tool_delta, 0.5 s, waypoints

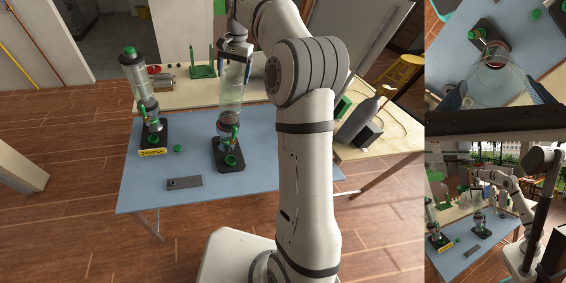R 79 356 628, 1 100 0, -86 1 51, 98. Base. Camera 1544, 0 76 65, 100 0 0

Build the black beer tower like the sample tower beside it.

R501500505500500500490 B500500500
